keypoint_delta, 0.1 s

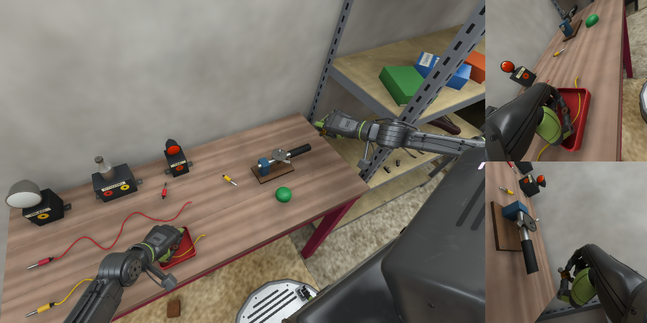R 290 598 602, -16 79 60, -88 -39 28, 8, tips 17 28 106, 18 59 108, 6 44 67, -10 41 59, -22 40 54. L -182 736 238, 3 100 7, -39 8 -92, 5, tips 18 -34 105, 18 -63 107, 6 -46 63, -10 -42 56, -22 -42 51. Base. Camera 737, 2 79 61, 100 -2 0

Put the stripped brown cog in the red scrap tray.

R500500500496498501504502499t499502498i500495498m500500499r500500500l500499500 L500500500502500505498500495t500497498i500503498m500501501r500500500l500500500 B500500500
